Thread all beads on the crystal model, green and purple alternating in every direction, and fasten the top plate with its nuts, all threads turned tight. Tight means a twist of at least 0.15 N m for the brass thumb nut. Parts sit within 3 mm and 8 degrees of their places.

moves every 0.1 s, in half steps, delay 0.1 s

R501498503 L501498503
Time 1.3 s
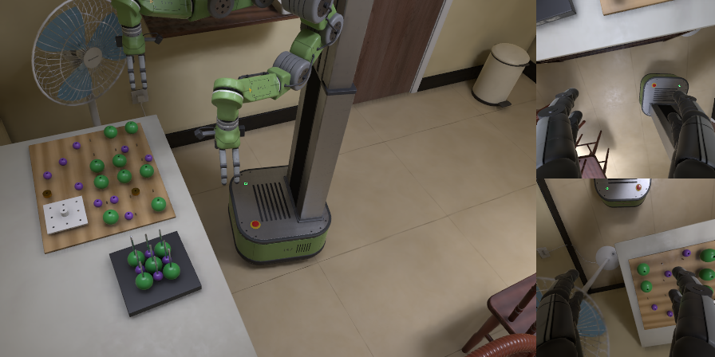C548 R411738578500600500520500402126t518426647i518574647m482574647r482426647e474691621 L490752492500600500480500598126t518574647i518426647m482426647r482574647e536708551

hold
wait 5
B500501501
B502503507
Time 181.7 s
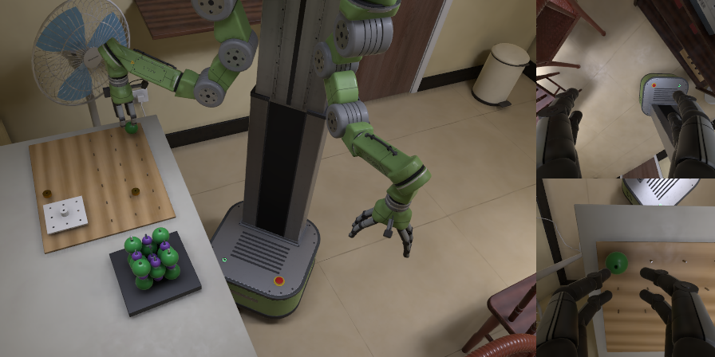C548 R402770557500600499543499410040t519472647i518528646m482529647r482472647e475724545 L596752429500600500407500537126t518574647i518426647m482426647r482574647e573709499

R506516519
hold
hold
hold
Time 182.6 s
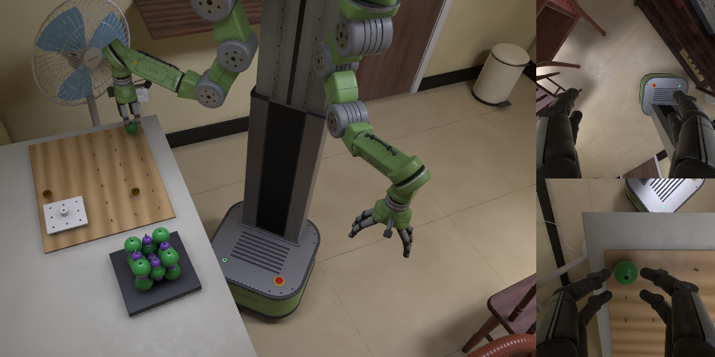C548 R403774561500600500542500409040t519472647i518528646m482529647r482472647e477724544 L596752429500600500407500537126t518574647i518426647m482426647r482574647e573709499

R500540500
R500534500
R502522501t500503500i500497500m500497500r500503500
R502514501t500505500i500492500m500491500r500508500
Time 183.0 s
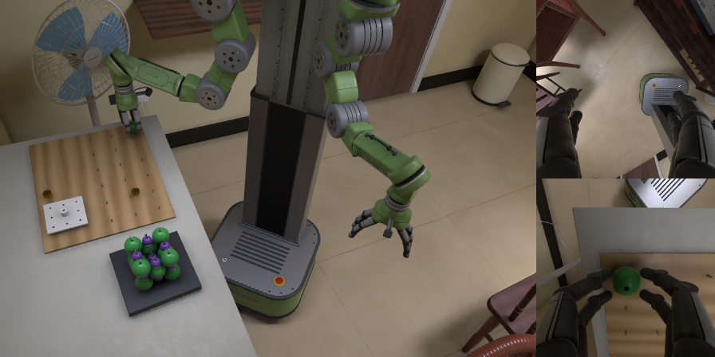C548 R402782561500600500542500409040t519472647i518528646m482529647r482472647e477726544 L596752429500600500407500537126t518574647i518426647m482426647r482574647e573709499

R502510501t500505500i500490500m500489500r500510500
Rt500505500i500495500m500494500r500505500
Rt500501500i500499500m500498500r500501500
Rt500505498i500493497m500492497r500508497
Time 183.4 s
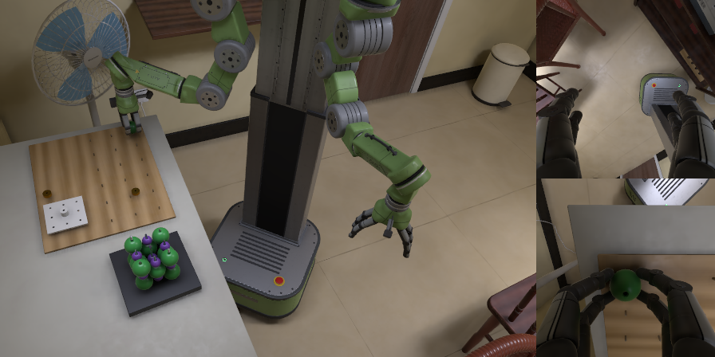C548 R403784561500600500542500409029t519477647i518522647m482522647r482478647e478726544 L596752429500600500407500537126t518574647i518426647m482426647r482574647e573709499

Rt500510496i500485494m500485494r500515494
Rt500513495i500481493m500481492r500519493
Ri500483494m500482493
R499496502
R499482502
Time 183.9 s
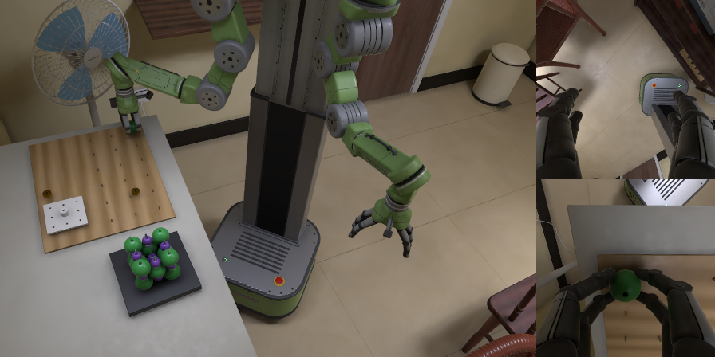C548 R403784561500600500542500409025t519479646i518520646m482520646r482480646e478726544 L596752429500600500407500537126t518574647i518426647m482426647r482574647e573709499

R500464500
R499440497
R496422486
R481426454
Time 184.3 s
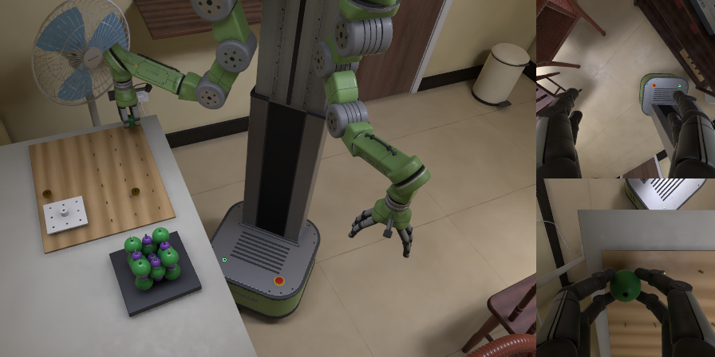C548 R402775560500600500542500409025t519479646i518520646m482520646r482480646e477725544 L596751429500600500407500537126t518574647i518426647m482426647r482574647e573709499

R466444419
R460464397
R459478390
R466484385498498499500
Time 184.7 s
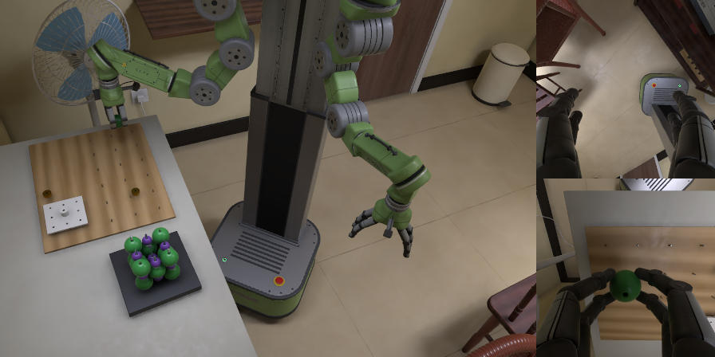C548 R396764542500600501542501409025t519479646i518520646m482520646r482480646e471722544 L596752429500600500407500537126t518574647i518426647m482426647r482574647e573709499

R474484382
R486480382
R497478383
R511476381
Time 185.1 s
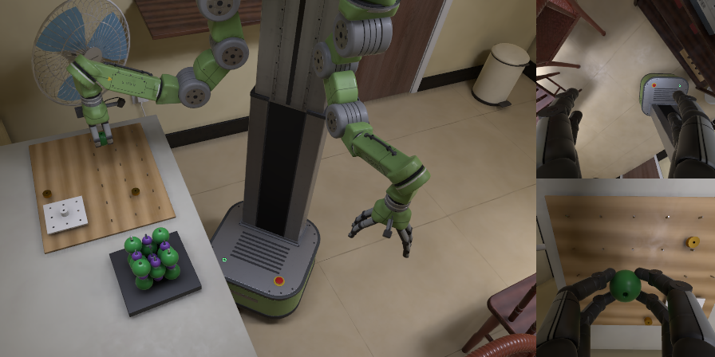C548 R391760517500600501543501410025t519479646i518520646m482520646r482480646e462721539 L596751429500600500407500537126t518574647i518426647m482426647r482574647e573709499

R523476383
R535476387497498501500
R545476390
R555474396
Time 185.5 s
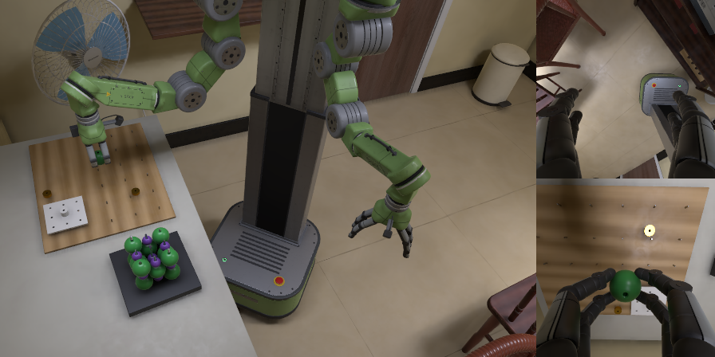C548 R397755491500600501544501410025t519479646i518520646m482519646r482480646e458719531 L596752428500600500407500537126t518574647i518426647m482426647r482574647e573709499

R562474400
R566474401
R568474402
R569476403
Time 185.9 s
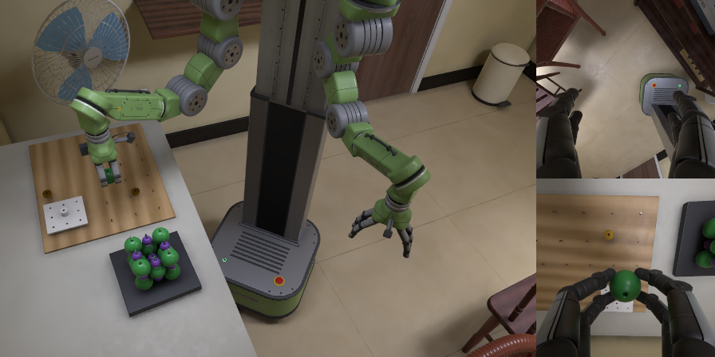C548 R410750469499600500544501410025t519479646i518520646m482519646r482480646e459716523 L596752429500600500407500537126t518574647i518426647m482426647r482574647e573709499

R569476403498498499500
R569478403
R569482403
R569490403
